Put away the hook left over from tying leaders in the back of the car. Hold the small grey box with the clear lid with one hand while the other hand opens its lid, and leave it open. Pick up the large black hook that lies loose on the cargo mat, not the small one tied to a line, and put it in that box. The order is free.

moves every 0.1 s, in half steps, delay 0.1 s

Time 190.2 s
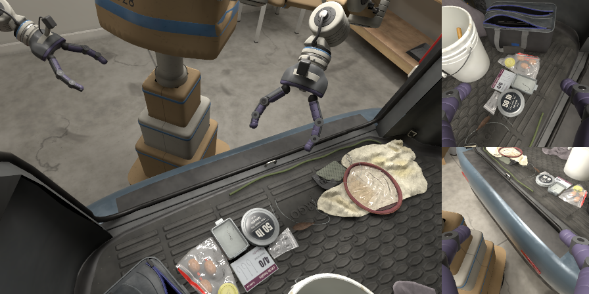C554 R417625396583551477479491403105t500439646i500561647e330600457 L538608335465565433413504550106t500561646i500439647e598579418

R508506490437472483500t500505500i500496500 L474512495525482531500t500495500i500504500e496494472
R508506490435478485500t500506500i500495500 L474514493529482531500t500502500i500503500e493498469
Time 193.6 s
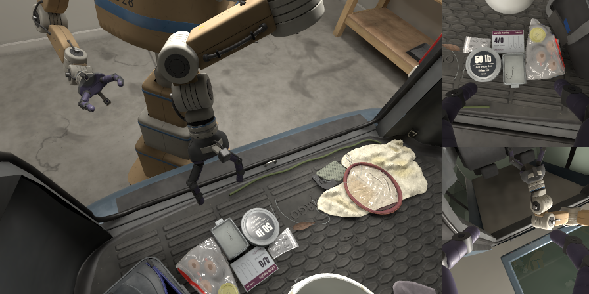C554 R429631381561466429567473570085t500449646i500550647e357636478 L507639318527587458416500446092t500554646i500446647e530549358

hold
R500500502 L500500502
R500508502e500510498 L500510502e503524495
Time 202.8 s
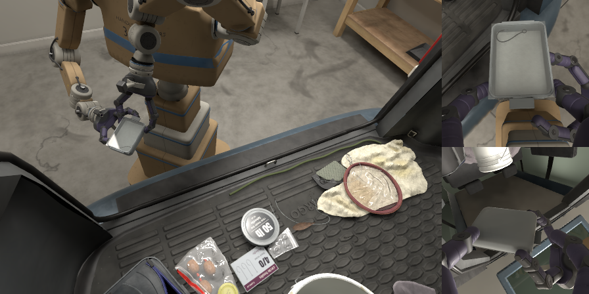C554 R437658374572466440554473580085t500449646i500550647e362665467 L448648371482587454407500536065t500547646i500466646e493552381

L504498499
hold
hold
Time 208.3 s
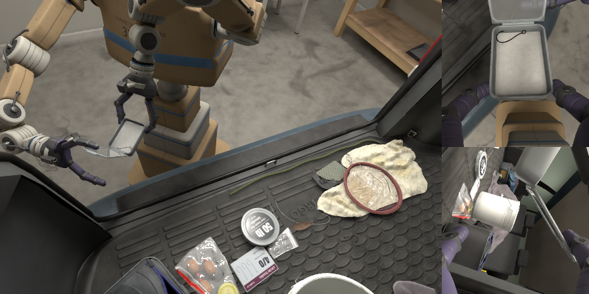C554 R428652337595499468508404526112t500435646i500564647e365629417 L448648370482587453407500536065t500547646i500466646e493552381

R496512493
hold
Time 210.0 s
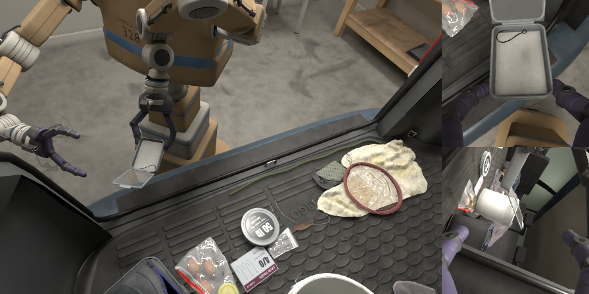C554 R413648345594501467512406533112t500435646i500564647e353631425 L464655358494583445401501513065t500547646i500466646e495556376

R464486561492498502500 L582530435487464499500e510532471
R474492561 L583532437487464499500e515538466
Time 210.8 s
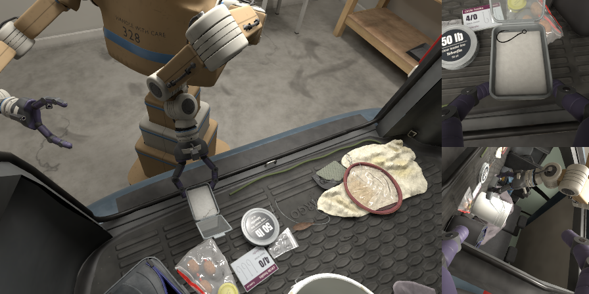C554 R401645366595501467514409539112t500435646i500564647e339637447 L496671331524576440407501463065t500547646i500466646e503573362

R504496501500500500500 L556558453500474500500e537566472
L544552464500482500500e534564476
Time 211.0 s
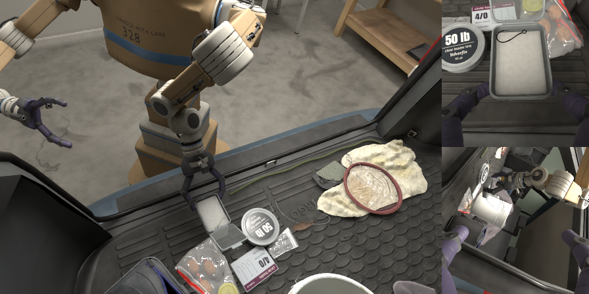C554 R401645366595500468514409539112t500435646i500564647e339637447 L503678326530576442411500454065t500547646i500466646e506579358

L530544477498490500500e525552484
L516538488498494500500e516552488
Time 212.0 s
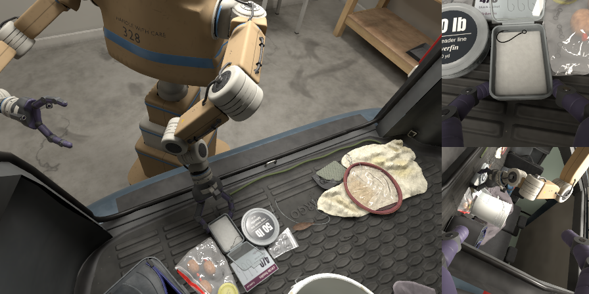C554 R401645366595500467514409538112t500435646i500564647e339637447 L510695318537576446417501445065t500547646i500466646e514597354

hold
R502496502
R502496500
hold
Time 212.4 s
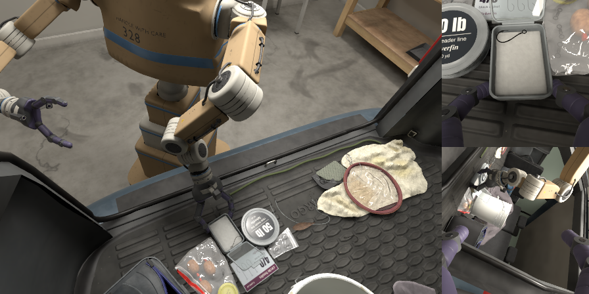C554 R401645366595500467514409538112t500435646i500564647e339637447 L510695318537576446417501445065t500547646i500466646e514597354

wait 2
Lt500466495i500545483
Lt500482501i500527494
Lt500503505i500497505
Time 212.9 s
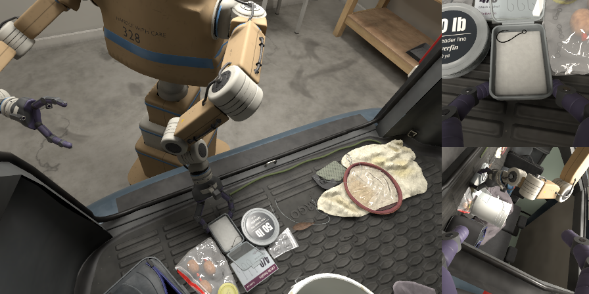C554 R401645366595500467514409538112t500435646i500564647e339636446 L510695318537576446417501445065t500547646i500466647e514597354

Lt500520502i500474503
Lt500525499i500465500
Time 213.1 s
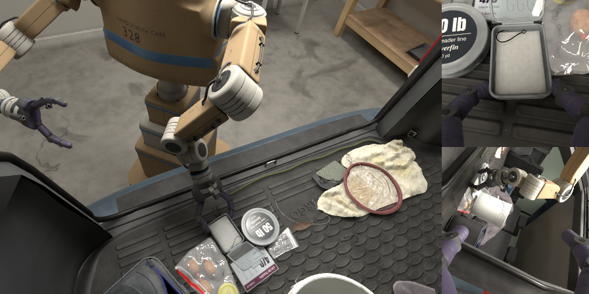C554 R401645366595500467514409538112t500435646i500564647e339636446 L510695318536576446417500445069t500549649i500464649e513597354

Li500469497
Li500479496
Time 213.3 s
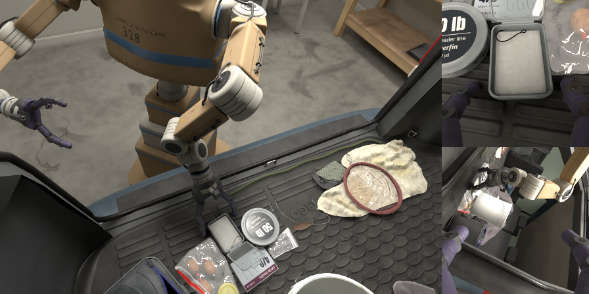C554 R401645366595500467514409538112t500435646i500564647e339636446 L510695318536576446417500445111t500568648i500440650e513597354

Lt500505499i500490497
Lt500503499
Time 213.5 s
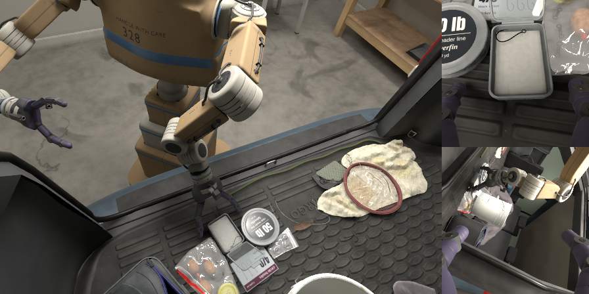C554 R401645366595500467514409538112t500435646i500564647e339637446 L510695318536576446417500445126t500573647i500429648e513597354

Lt500503499
L501484504t500488500i500511500
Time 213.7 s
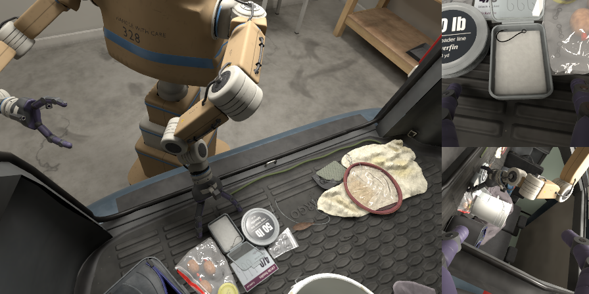C554 R401645366595500467514409538112t500435646i500564647e339637447 L510695318536576446417500445126t500575646i500426647e513597354

L500460510t500487500i500512500
L507440515t500488500i500511500
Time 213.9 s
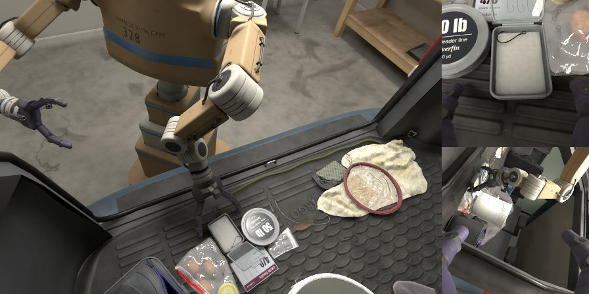C554 R401645366595500467514409538112t500435646i500564647e339637447 L510693319536576446417500445121t500570647i500432647e514597354

L522428516502500502500t500492499i500510499
L549440510502498502500t500494500i500511500
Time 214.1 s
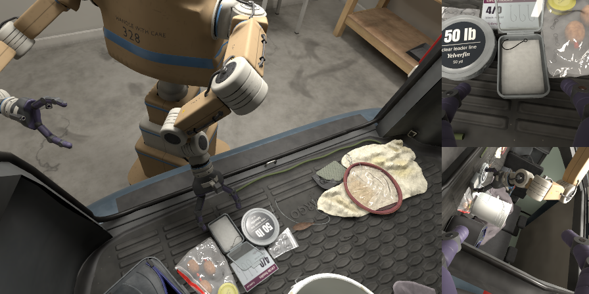C554 R401645366595500468514409538112t500435646i500564647e339637447 L511686320536576446416500445107t500562646i500438647e515592354

L584468503505496503500t500494500i500511500
L605494496507496503500t500494500i500512500
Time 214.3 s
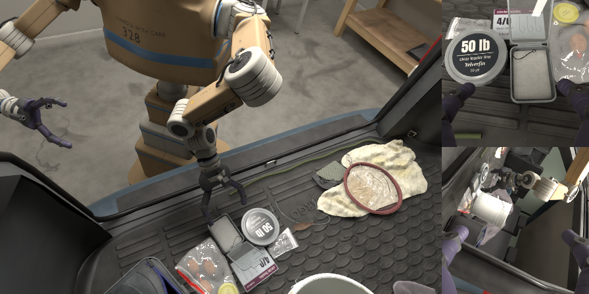C554 R401645366595500468513409539112t500435646i500564647e339636446 L517681321536577447417500444096t500558646i500445647e521586354

L611504495507496505500t500493500i500511497e631508519
L611506495505496505500t500493500i500511493e644528533
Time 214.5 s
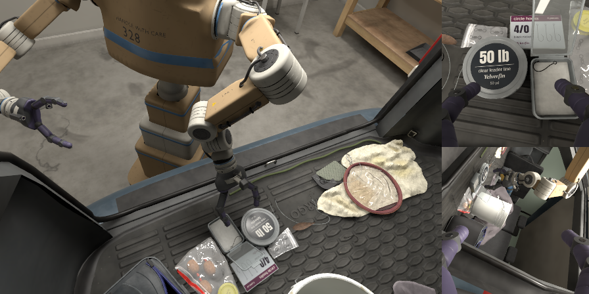C554 R401645366595500467514409538112t500435646i500564647e339637446 L528681320536579449418501443086t500554646i500452647e533584355

L613504494505496505500t500492500i500512487e652546550
L615504494505498503500t500492498i500512486e643550568
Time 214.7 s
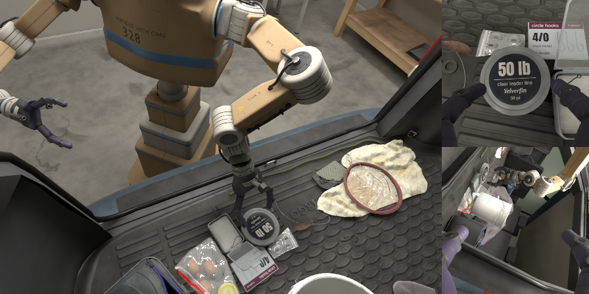C554 R401645366595500467514409538112t500435646i500564647e339637447 L540682319534580452419500442074t500550646i500460643e549587358

L613504494505498503500t500492495i500511490e623548576
L613502494505496503500t500492492i500511495e599540579
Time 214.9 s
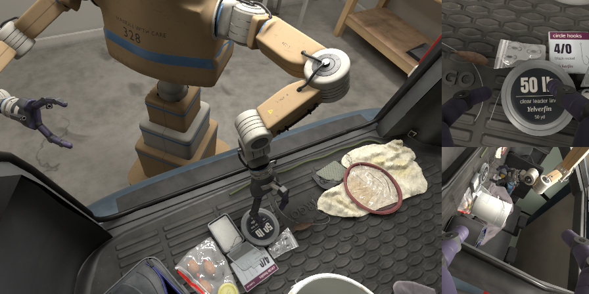C554 R401645366595500467514409538112t500435646i500564647e339637447 L552683318534582454419500441060t500545645i500468633e564592365

L611502495505496503500t500491489i500510499e579532573
L611502495505498503500t500489488i500512499
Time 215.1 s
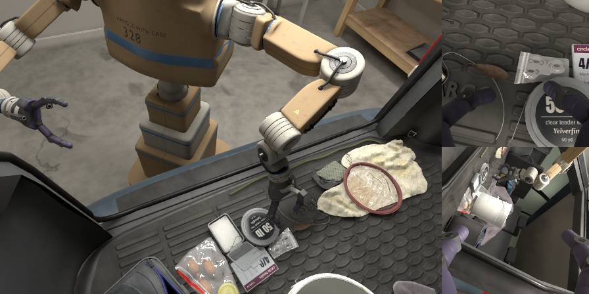C554 R401645366595501467514409538112t500435646i500564647e339637446 L563683317533583456420500440050t500539640i500473631e575596373

L613502494505498503500t500491492i500510500
L609504495503498503500t500493496i500505500
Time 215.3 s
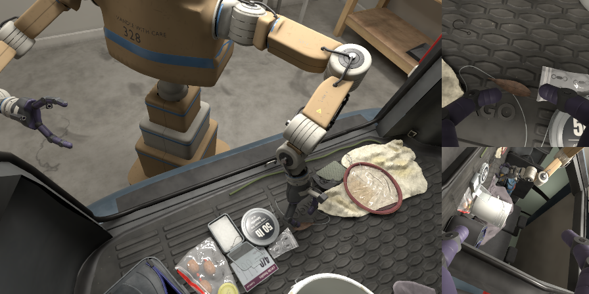C554 R401645366595501467514409538112t500435646i500564647e339636446 L575684316533585458421500439036t500532633i500480631e582599381

L611504495503498503500t500494499i500504500
L607502496505498503500t500495499
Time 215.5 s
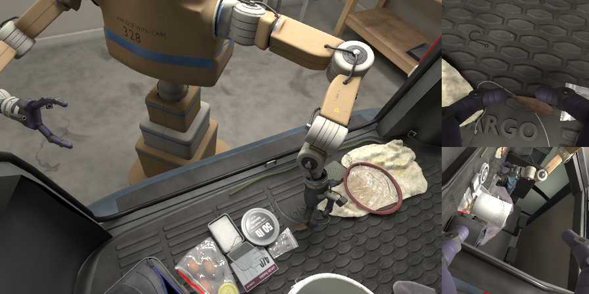C554 R401645366595501467514409538112t500435646i500564647e339636446 L587685315532586460421500438029t500528631i500483631e586600387

L607502494505496503500t500494500
L591500495503498503500t500493500
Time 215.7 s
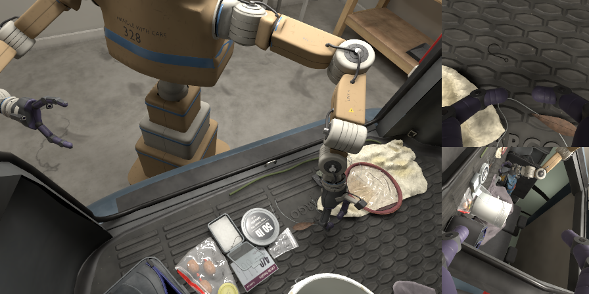C554 R401645366595501467514409538112t500435646i500564647e339636446 L599685314531587462422500437024t500525630i500485630e588601389

L573498497502498502500
L545498499t500495500
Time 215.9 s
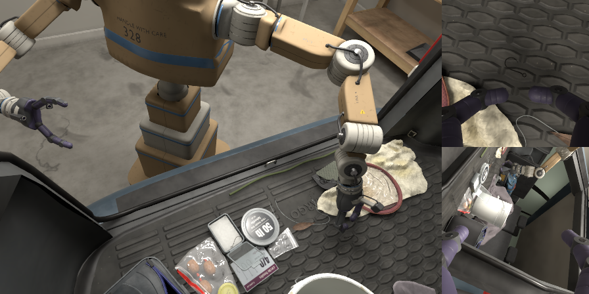C554 R401645366595501467514409538112t500435646i500564647e339636446 L608686314530588463423500437019t500521630i500485630e588601390

L518496500t500496500
L503496503500500500500t500500499i500502499
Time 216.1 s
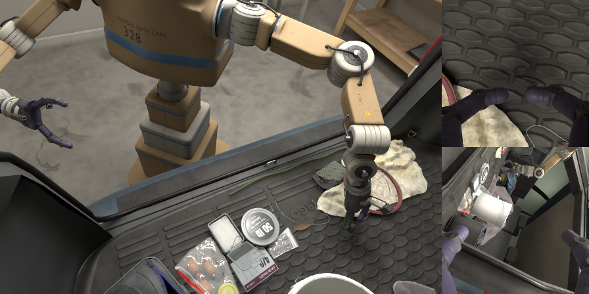C554 R401645366595501467514409538112t500435646i500564647e339636446 L612686313530588464423500436017t500518630i500485630e588602389

Lt500497497i500507496
Lt500499499i500502499
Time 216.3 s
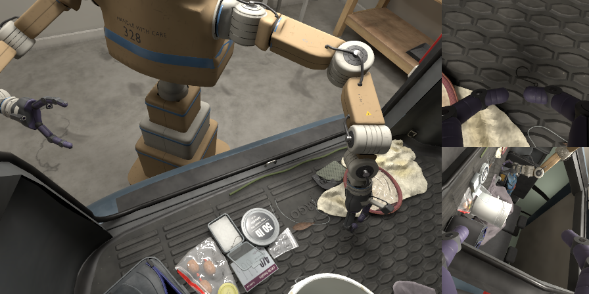C554 R401645366595501467514409538112t500435646i500564647e339636446 L612686313530588464423500436015t500517630i500486630e588602389

L502504498t500498501i500498501
L510518488
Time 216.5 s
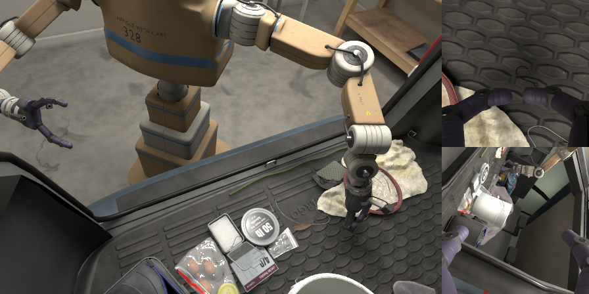C554 R401645366595501467514409538112t500435646i500564647e339636446 L612686313530588464423500436010t500516629i500489628e588602389

L516530480
L521540475
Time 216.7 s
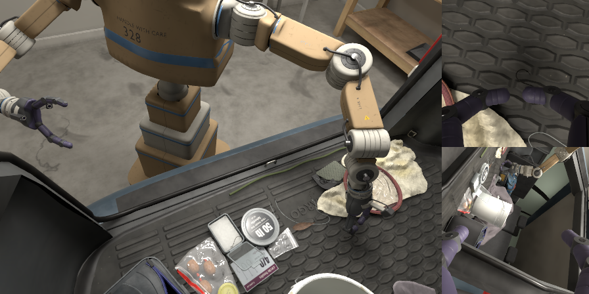C554 R401645366595501467514409538112t500435646i500564647e339636446 L614689311530588464423500436013t500516630i500486630e586602386

L520540477
L513530485
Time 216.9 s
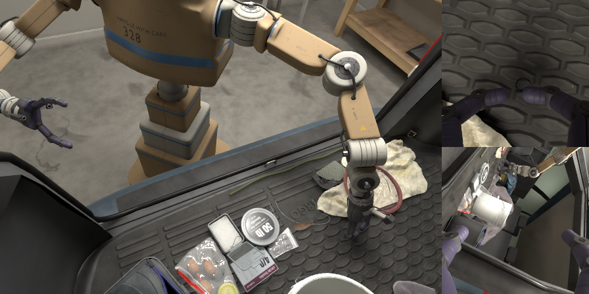C554 R401645366595501467514409538112t500435646i500564647e339636446 L616694308530589464423500436014t500515630i500485630e583604382

L505522495
L500518502
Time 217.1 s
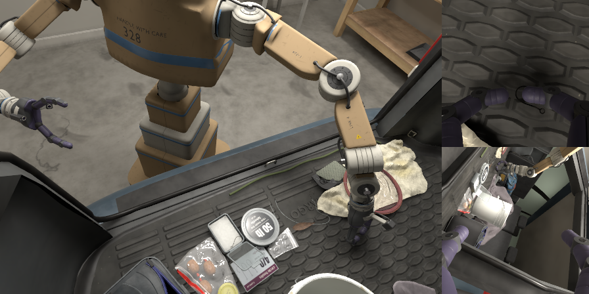C554 R401645365595501467514409538112t500435646i500564647e339636446 L617697307530589464423500436014t500515630i500485630e580606378

L498512502
L499504504
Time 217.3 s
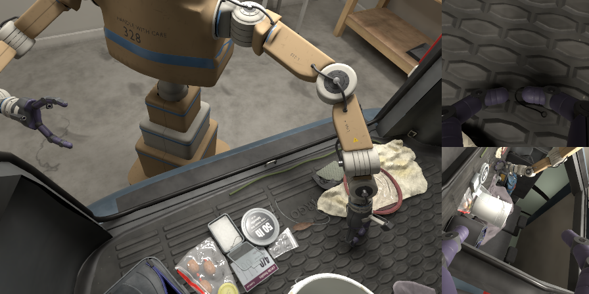C554 R401645366595501467514409538112t500435646i500564647e339636446 L617699307530588464423500436013t500515630i500485630e578608377

hold
Lt500501501i500500501
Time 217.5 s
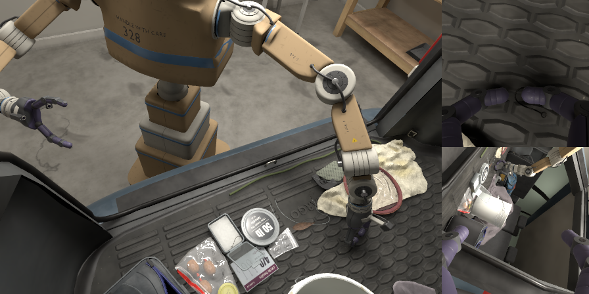C554 R401645366595500467514409538112t500435646i500564647e339636446 L617699307530588464423500436013t500515629i500485630e578608377

hold
Lt500496501i500504501
hold
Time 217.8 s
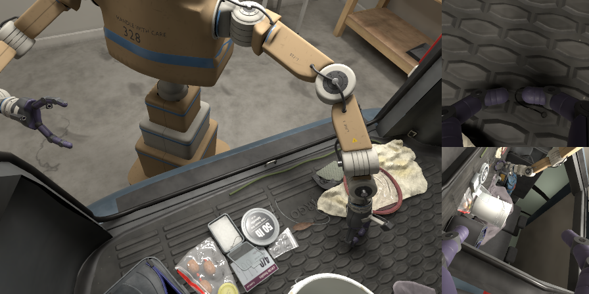C554 R401645366595500467514409538112t500435646i500564647e339636446 L617699307530588464423500436013t500515629i500485630e578608377

Li500504501
Lt500497501i500505501
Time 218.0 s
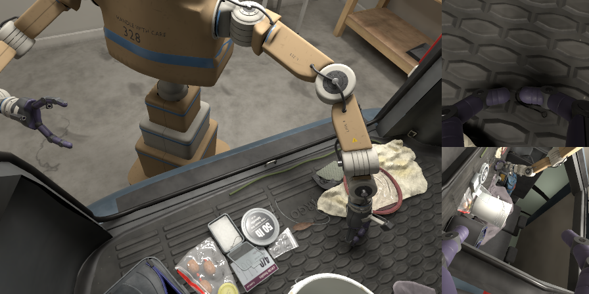C554 R401645366595500467514409538112t500435646i500564647e339636446 L617699307530588464423500436008t500512629i500487630e578608377

Lt500497501
Li500505501
